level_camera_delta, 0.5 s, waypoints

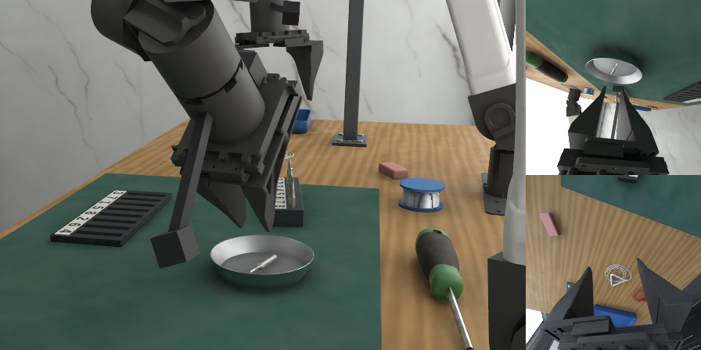R 33 128 920, 7 100 -2, -94 6 -33, 75. L -7 184 533, 34 73 60, -89 4 46, 25. Camera 238, 0 26 97, 100 -1 0

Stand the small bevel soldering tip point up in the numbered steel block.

R500500500500500500500 L506537504508512502500
